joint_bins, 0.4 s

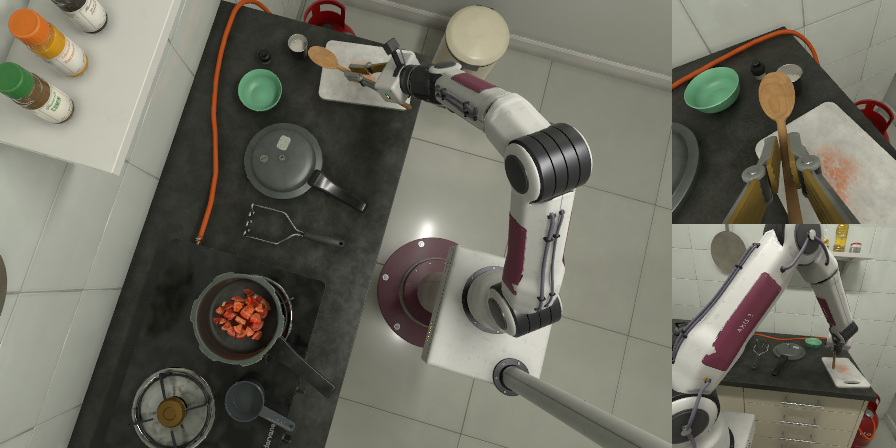R joints 53 31 109 96 28 56, 516 -439 960, 74 -20 -64, -26 -97 0, 10. Camera 414 62 2031, 4 -12 -99, -96 -28 0

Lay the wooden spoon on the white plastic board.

143 152 110 119 142 119 0
